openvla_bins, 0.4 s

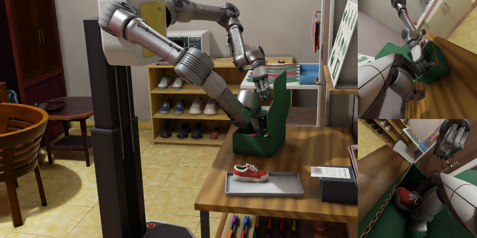R 355 67 1859, 31 89 33, 46 -44 77, 37, tips 14 22 134, 25 75 136, 7 76 136, -11 77 131. L 382 -93 1969, 33 94 0, 25 -9 96, 40, tips 14 -22 134, 25 -79 135, 6 -78 135, -12 -79 131. Base. Camera 673, -5 -95 -30

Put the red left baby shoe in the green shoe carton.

128 128 128 128 128 128 120 126 112 130 129 142 129 128 138 129 128 135 129 128 128 128 128 128 128 99 128 128 128 128 128 128 128 128 128 128 128 128 128 128 128
